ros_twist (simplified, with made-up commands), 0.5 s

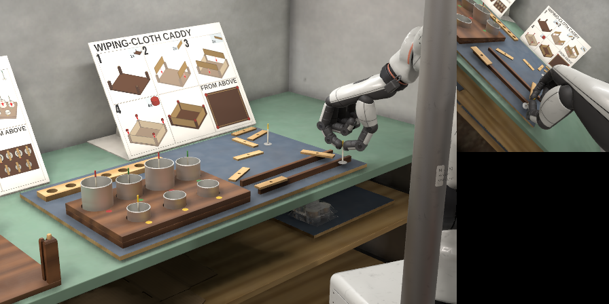R 481 1 854, 9 6 -99, 80 59 11, 0, tips 24 56 155, 27 77 158, 8 62 105, -14 57 94, -30 55 84. Base. Camera -908 773 1413, 89 -32 -34, -34 -94 -1

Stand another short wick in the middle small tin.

twist: {linear: {x: -0.042, y: 0.170, z: 0.065}, angular: {x: -0.01, y: 0.00, z: -0.10}}
gripper: {position: 0.001}
thumb: {thumb_x: 0.002, thumb_y: 0.013, thumb_z: -0.006}
index: {index_x: 0.002, index_y: -0.012, index_z: -0.005}
middle: {middle_x: 0.000, middle_y: 0.000, middle_z: -0.016}
ring: {ring_x: 0.000, ring_y: 0.000, ring_z: -0.013}
little: {little_x: 0.001, little_y: 0.004, little_z: -0.013}
cmd_vel: {linear: {x: 0.000, y: 0.000}, angular: {z: 0.000}}
